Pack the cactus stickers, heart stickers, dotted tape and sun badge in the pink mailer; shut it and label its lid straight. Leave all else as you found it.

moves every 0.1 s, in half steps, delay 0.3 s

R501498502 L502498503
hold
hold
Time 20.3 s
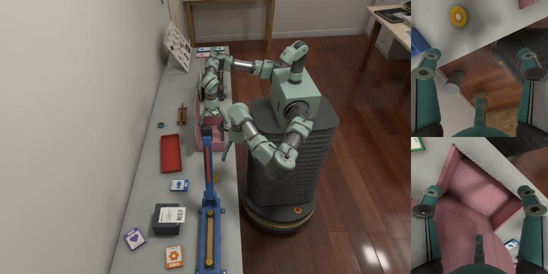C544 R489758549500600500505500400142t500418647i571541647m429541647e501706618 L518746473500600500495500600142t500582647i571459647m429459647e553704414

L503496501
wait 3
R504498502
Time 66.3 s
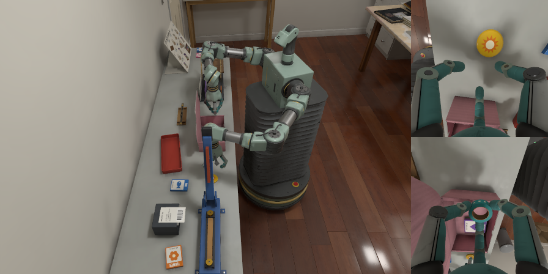C544 R492763572501600503589501454038t500475646i525515646m476514646e492701641 L488781479501600501425501434061t500539643i533481642m467481643e557723464

Lt500500499i502499500m499499500
Lt500498497i499501499m501501499
Lt500496497i496503498m504503498
Lt500494497i492504497m507504497
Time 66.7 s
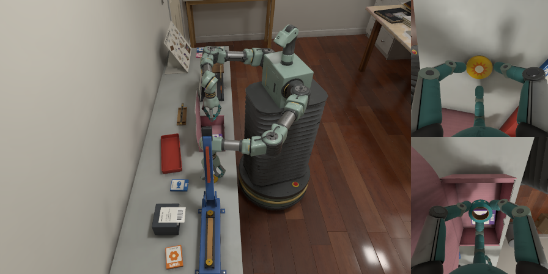C544 R489765563500600500585500447038t500475646i525515646m476514646e492704633 L485786469500600500433501426054t500536643i530483642m470483642e556725464

L499498503t500503500i503498500m497498500
L499496505t500507501i508495500m493496500
hold
Li504498500
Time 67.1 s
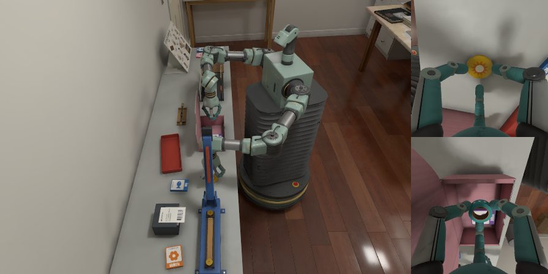C544 R489765563500600500585500447038t500475646i525515646m476514646e492704634 L485786470500600500432500426045t500532639i526485640m474485640e556725464

Lt500501500m498499500
hold
hold
R502524499
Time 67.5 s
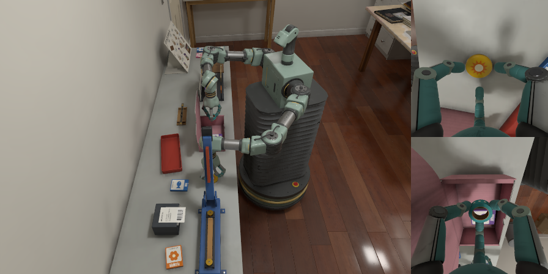C544 R489765563500600500585500447038t500475646i525515646m476514646e492704634 L485786470500600500432500426059t500538640i533481640m468482640e556725465

R502552496
R503576498
R503580501500502500500
R503580501
R504576502
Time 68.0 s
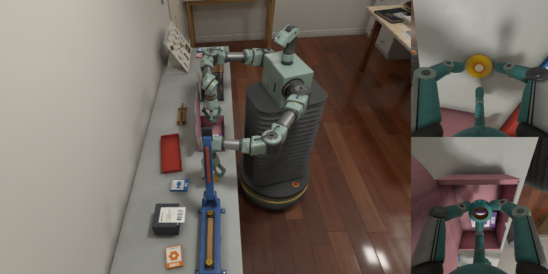C544 R489769562500600500585500447038t500475646i525515646m476514646e491707633 L485786470500600500432500426061t500539640i533481640m467481640e556725465

R503560501
R502542503t500507497i491495497m509495497
R501520502t500502499i497498499m503498499
Rt500499500i501500500m499500500
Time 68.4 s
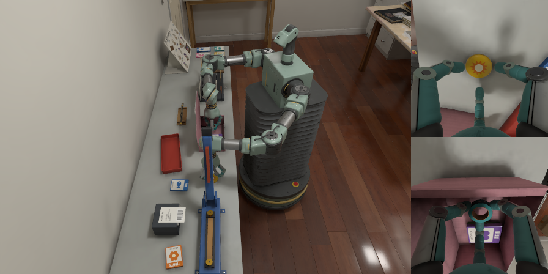C544 R489786562500600500584500446038t500475646i525515646m476514646e490716632 L485786470500600500432500426061t500539640i533481640m467481640e556725465

Rt500498500i502501500m498501500
Rt500497500i503502500m497502500
Rt500497500
hold
hold
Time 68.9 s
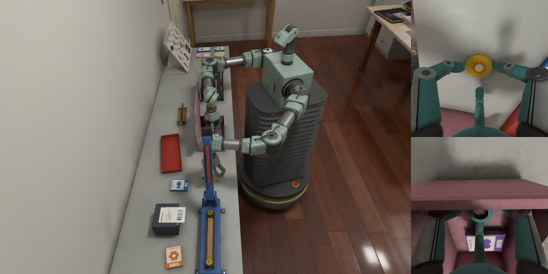C544 R489790562500600500584500446043t500472646i527515646m474515646e490720632 L485786470500600500432500426061t500539640i533481640m467481640e556725465

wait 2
R502472503
R502444503
R501412502t500498500i499500500
R503394501 L504496502
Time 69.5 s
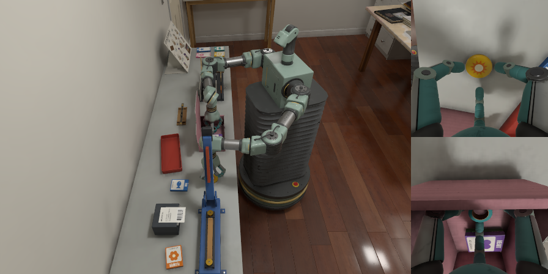C544 R489790562500600500584500446047t500470647i529517646m473516646e490720632 L485786470500600500432500426061t500539640i533481640m467481640e556725465

R501384502
R502388503
R502422503
hold
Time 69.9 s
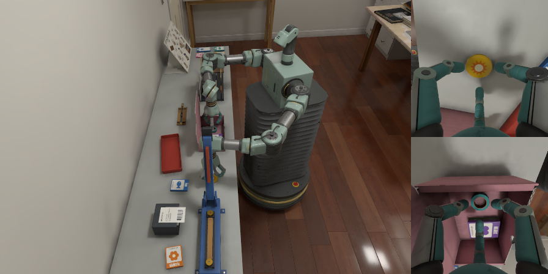C544 R489780562500600500584500446048t500469647i528517646m472516646e491712633 L485786470500600500432500426061t500539640i533481640m467481640e556725465

hold
R501498502
hold
Rt500503500i498498500m502499500 L502500503
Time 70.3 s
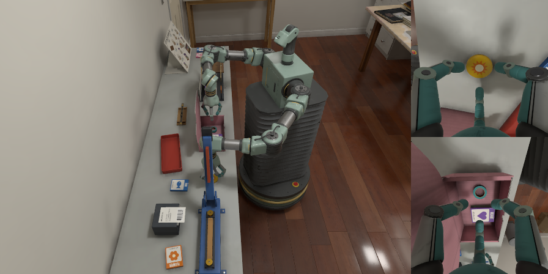C544 R489762562500600500584500446048t500468647i528517646m472516646e492702633 L485786470500600500432500426061t500539640i533481640m467481640e556725465

Rt500505499i495497499m505497499 L503514501
Rt500503500i498499500m502499500 L504530500
Rt500502500i498499500m502498500 L504538500
Rt500508498i491494497m509494497 L503532501
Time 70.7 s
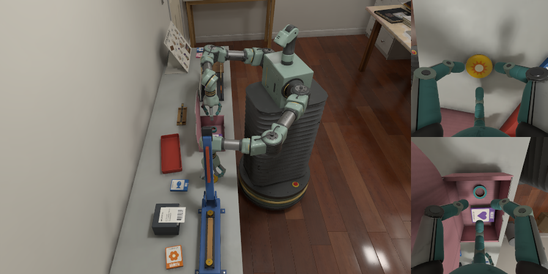C544 R489762562500600500584500446046t500469646i527516646m473516646e492702633 L485787470500600500432500426061t500539640i533481640m467481640e556725465

Rt500502500i498498500m502498500 L501518502
Rt500508498i490494497m510495497
Rt500498501i502501501m498502501 Lt500496497i495502494m504503494
Rt500504499i495497499m505497499 Lt500494494
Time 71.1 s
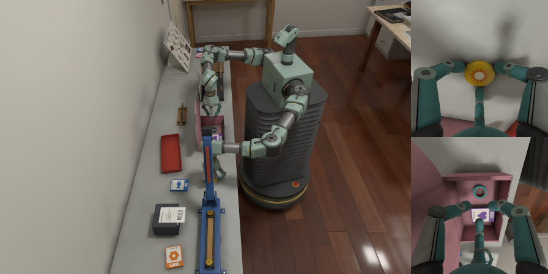C544 R489762562500600500584500446032t500476645i521512645m479512645e492702633 L485793469500600500432500426060t500538640i533481640m467481640e556729465

Rt500497501i503502502m496502502 Li496502494m504502494
Rt500503499i496498499m504498499 Lt500497499i500501500m501500500
Rt500498502i503502502m497502502 Lt500498503i495504500m505503500
hold
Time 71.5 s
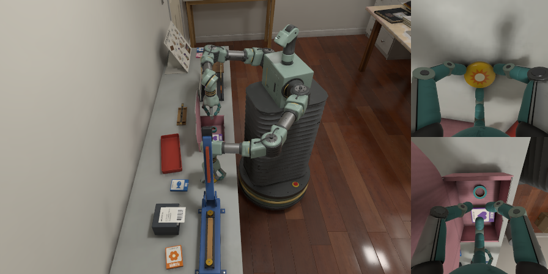C544 R489762562500600500584500446026t500478645i518510645m482510645e492702633 L485794469500600500432500426053t500535636i530482635m470483635e556729465

Rt500498501 Lt500496500i494504497m506503497
Li495502497
Lm503501498
Lm503502499
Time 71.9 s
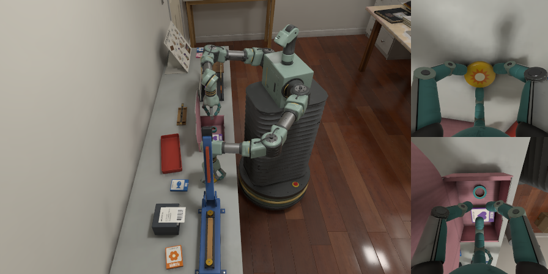C544 R489762562500600500584500446029t500477647i519511646m481511646e492702633 L485793469500600500432500426051t500536638i529484635m472484635e556729465

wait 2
R513468527491490496500t500502500i497498499m503498499 L504498502
R525438550482480492500t500506498i492495497m508495497 L504496502i496503499
R529414574475474493500t500501500i498499500m501499500 L502492503
R531414581473474497500t500505498i494497497m506496497 L502490503
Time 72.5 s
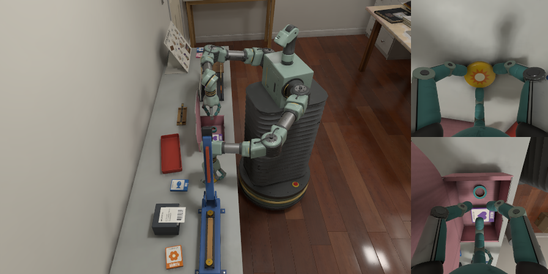C544 R489762562500600500584500446031t500476646i521512647m480512647e492702633 L485793470500600500432500426050t500535637i528484634m472484634e556729465

R528416585473474502500t500501501i500500501m500500501 L502486503t500495498
R525424583477478504500t500503501i499500501m501499501 L504482502i495503498m505503498
R517448557486486504500t500499501i501501501m499501501 L504468507t500494496i493504496m507504496
R509476527495494503500t500507497i491495496m509495496 L507452517500502500500t500493496
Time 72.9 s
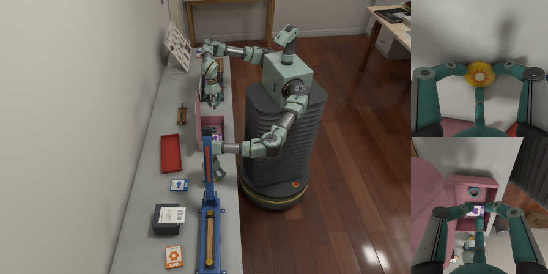C544 R493750572504599487591491459022t500480646i516509645m484509645e492698650 L485793470500600500432500426049t500534637i528484634m472484634e556729465

Rt500501500i500500501m501500500 L517442546500512500500i492505495m508505495
R501498502t500504498i495497498m505497498 L528438576500524500500t500492496i491505495
Rt500508497i491495495m509495495 L537436601500532500500m508505496
Rt500498501i503502501m497502502 L538436610500536500500t500493497i492504497
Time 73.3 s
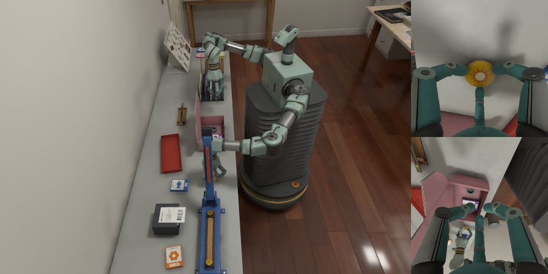C544 R496740583503597477595490469016t500483646i514508645m486508645e495696665 L486788471500600500432500427049t500534636i528484634m472484634e556726464

R502498503 L536440613500536500500m507505497
Rt500494503i507504504 L530446616502536499500i493504497
L525454619502536499500
L517458622502538499500t500494497
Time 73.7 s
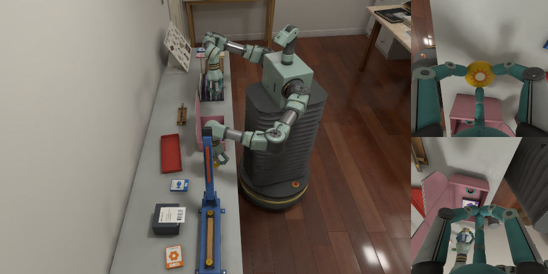C544 R496740583503597477595490470002t500489643i507504642m493504642e495696665 L490778484500600500422500437049t500534636i528484633m472484633e558720463

L509464624500540500500m507504497
L502470624500540500500
L495480619500542500500
L488488611502542499500
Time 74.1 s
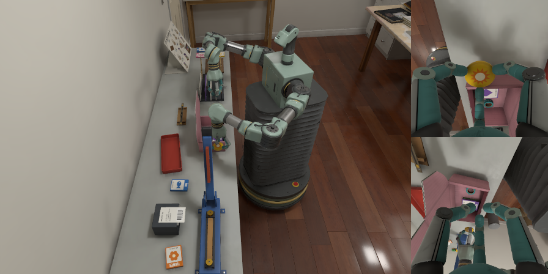C544 R496740583503597477595490469017t500483646i514508646m486508646e495696665 L495769505500600500410500457049t500534636i527484634m472484633e553716467

L481496603502544499500i494504497m506504497
L479502591502540499500e440506567
L485502562500528500500
hold
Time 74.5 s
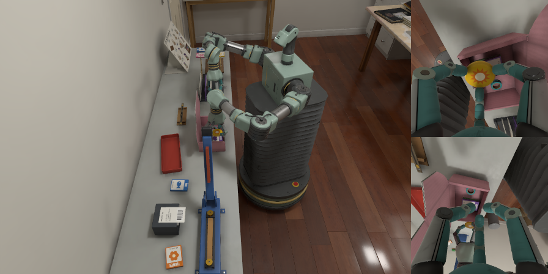C544 R496740583503597477595490469018t500483647i515509647m486508646e495696665 L495765529500600500401500485049t500534636i527484634m472484633e541712477

hold
hold
hold
hold
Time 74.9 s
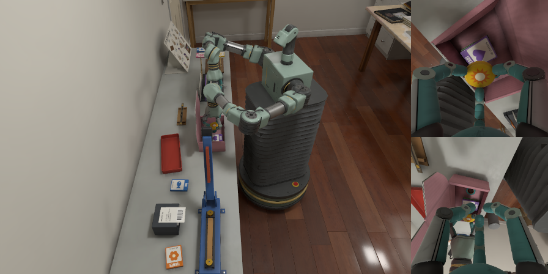C544 R496740583503597477595490469018t500483647i515509647m486508646e495696665 L492765541500600500400500504049t500534636i527484634m472484633e534713486

hold
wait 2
L504520502
L503544505
L502566503
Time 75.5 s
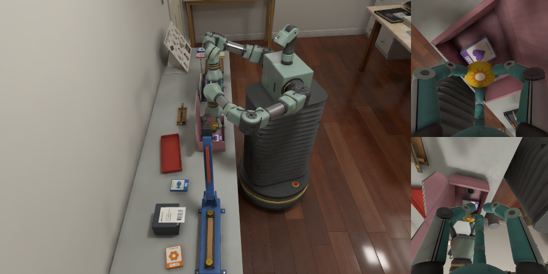C544 R496740583503597477595490469018t500483647i515509647m486508646e495696665 L492765542500600500400500504049t500534636i527484634m472484633e534713486

L501570502
L503568501
L503562501
L503548501
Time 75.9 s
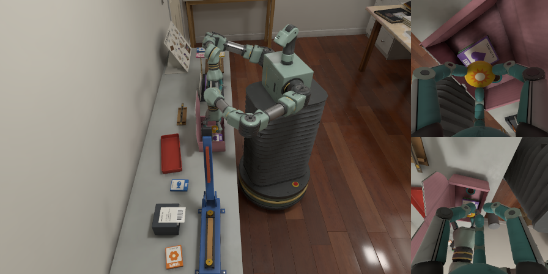C544 R496740583503597477595490469018t500483647i515509647m486508646e495696665 L492774542500600500400500504049t500534636i527484634m472484633e533717486

L503534501t500495498i495502498m504503498
Lt500498499i498501499m502501499
Lt500501501i501500501m499500501
L501496502t500503503i502499503m498499503
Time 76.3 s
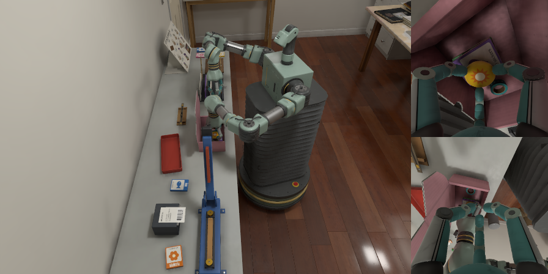C544 R496740583503597477595490469018t500483647i515509647m486508646e495696665 L492784542500600500400500504049t500534636i527484634m472484633e533725485

L501494502t500504504i504498505m497498505
Li504498505m496498505
hold
Lm499499501
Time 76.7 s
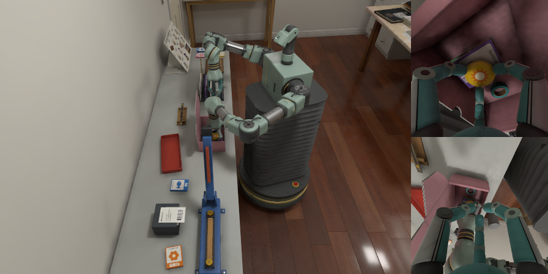C544 R496740583503597477595490469018t500483647i515509647m486508646e495696665 L492786542500600500400500504053t500536638i529483636m470483635e533726485

hold
hold
L503474501
L503448501
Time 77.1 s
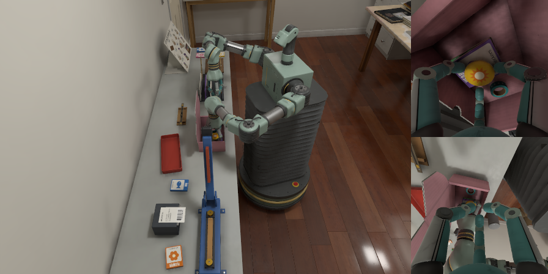C544 R496740583503597477595490469018t500483647i515509647m486508646e495696665 L492786542500600500400500504059t500537640i532481640m467481639e533726485

L503416501
L504402500t500501501i502499501m499499501
L507400500
L512414500t500503503i503498504m497498504
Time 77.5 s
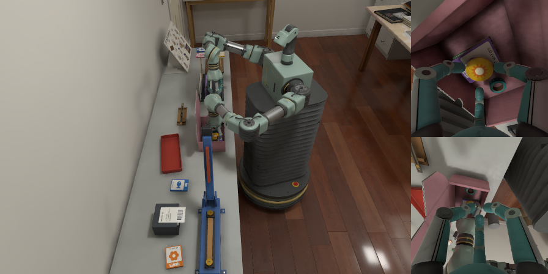C544 R496740583503597477595490469018t500483647i515509647m486508646e495696665 L492780542500600500400500504059t500538640i532481640m467481639e533724485

L516438500t500502503
L522462499t500503504i502499504m497499504
L525478499t500504504i502499504m497499504
L525486499t500503503m498499503
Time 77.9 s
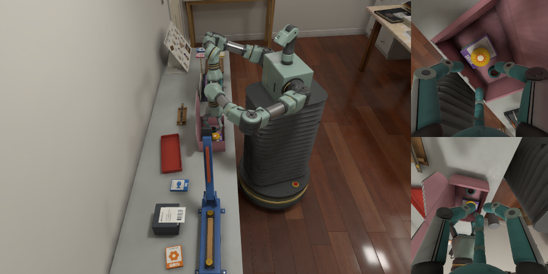C544 R496740583503597477595490469018t500483647i515509647m486508646e495696665 L493764542500600500400500504065t500540642i535480642m465480642e534712485

L518490499
hold
hold
hold
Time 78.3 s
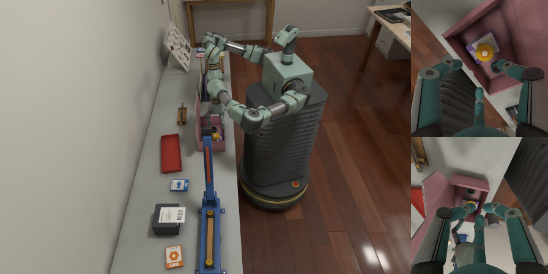C544 R496740583503597477595490469018t500483647i515509647m486508646e495696665 L497760542500600500400500504072t500544646i538478647m462478646e535709484

Li501500500
Lt500506501i505497501m495497501
Lt500516503i516491503m485491503
Lt500528502i526485501m474485502
Lt500530499i527484498m473485499
Lm482489497
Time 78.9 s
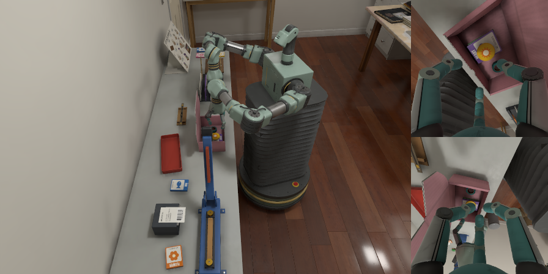C544 R496740583503597477595490469018t500483647i515509647m486508646e495696665 L497760542500600500400500504074t500545647i539478647m461478647e536709484

Lt500511497
hold
hold
R473494513491492505500 L506492506503500501500t500497500i498501500m502501500
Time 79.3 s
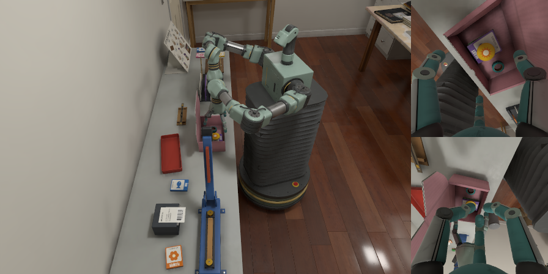C544 R496740583503597477595490469018t500483647i515509647m486508646e495696665 L497760542500600500400500504141t500578648i568461648m432461648e536709484

R442492527485486511500 L507484512504498500500t500494500i497502500m503502500
R420490537478484515500 L509480516507498500500i496502500m504502500
R416490539479482516500 L510480517507498500500t500497501i497502501m503502501
R415490537479482516500 L511480515507500500500t500494502i492505503m508505503
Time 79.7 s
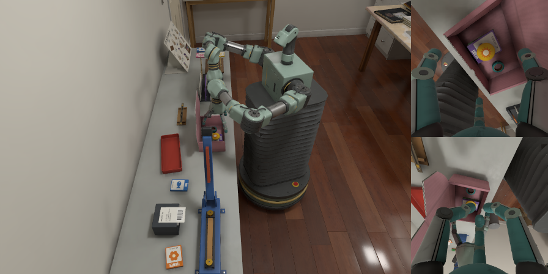C544 R496740583503597477595490470018t500483647i515509647m486508646e495696666 L497760542500600500400500504142t500582646i570459647m429459647e536709484

R421492534481484515500 L511480515507498500500t500497500i497502500m503502500
R447494524485490511500 L510480513507498500500t500498499
R476496511 L510480513507498500500t500499499i501500498m499500498
L509478508506500499500t500498500i499501499m501501499
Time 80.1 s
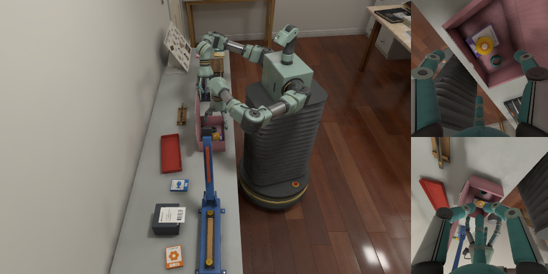C544 R480738590497593464598496483018t500483647i515508647m486508646e497701677 L499756545500600505400500503134t500575648i565463648m435462648e536709483

R503496498501500502500 L510476506506500499500t500497500i497501499m502501499
L509472499507498500500t500496500i496502500m503502500
L508470498507498500500t500493500i496502500m503502500
L509468492507498500500t500497500i496502500m504502500
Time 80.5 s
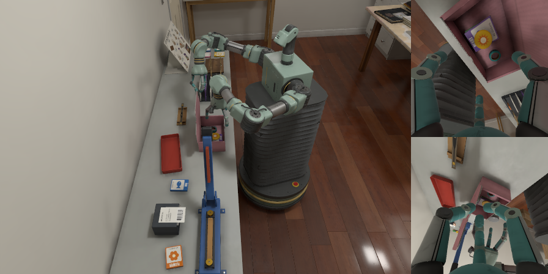C544 R472738593495590458599500487018t500483647i515508647m486508646e498703681 L500753547500600509400500502127t500572647i562464647m438464647e536708483

L507464489507498500500t500495500i496502500m507504500
L508458482t500494500i496502500m504502500
L508450474504500500500t500495500i496503500m504502500
L508444465507500500500t500494500i496503500m504502500
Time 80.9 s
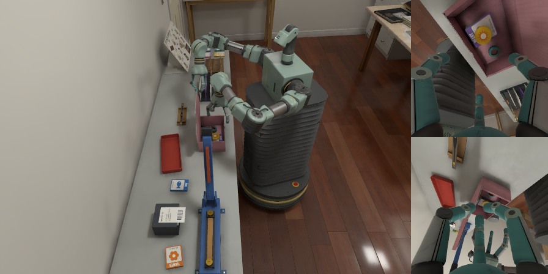C544 R473738593494591458599500487018t500483647i515508647m486508646e498703681 L501748547500599513400500501117t500566647i557467647m441466647e538707482

L506442459t500497500i496503500
L504442456507498500500t500494500i496502500m504502500
L502444452t500496500i496502500m504502500
L497450451506498499500t500494500i496502500m504502500
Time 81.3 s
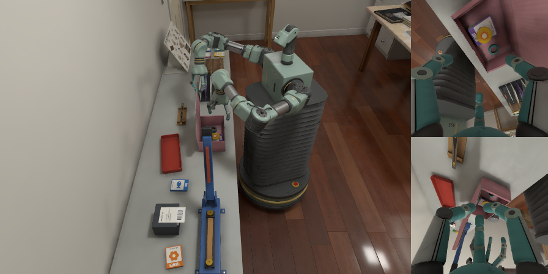C544 R473738593494591458599500487018t500483647i515508647m486508646e498703681 L502741544500599516400500500107t500560647i553469647m446469647e542703479

L490458450506500499500t500497500i496502500m504502500
L484468452507498500500t500495500i496502500m504503500
L479478456505498501500i496502500m504503500
L480486465505498501500t500498500i496503500m504503500
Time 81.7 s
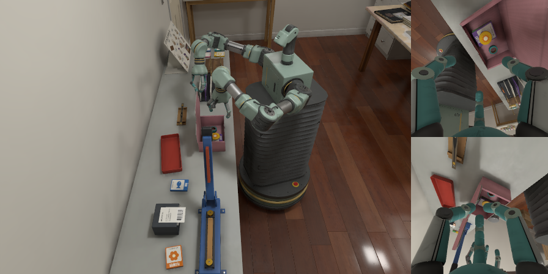C544 R473737592494591458599500487018t500483647i515508647m486508646e498703681 L502730534499598521400500499094t500553647i548472647m451472647e548698475

L482492473t500496500i496503500m504502500
L483498478504500500500t500495500i496503500m504502500
L481500479504500500500i496502500m504502500
L480502477505498501500t500495500i495502500m504502500
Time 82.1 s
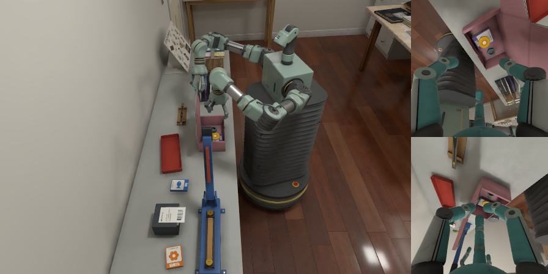C544 R473738592494591458599500487018t500483647i515508647m486508646e498703681 L499726526499597525400500499084t500549647i544475647m456475647e551696473

L478502478505498501500t500495500i495502500m507504500
L478504478504498500500t500495500i496502500m504503500
L476506479504500500500t500494500i496503500m505503500
L475508480504500500500t500494500i496503500m505503500
